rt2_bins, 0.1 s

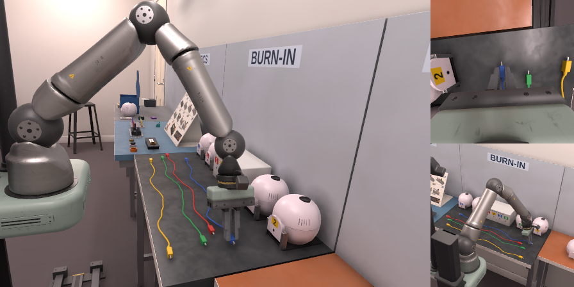R 488 -246 32, 0 -26 -97, -100 2 0, 11. Base. Camera 225 -768 425, 35 90 -27, 94 -34 7

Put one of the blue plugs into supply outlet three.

0 129 135 140 128 128 142 255 128 128 128
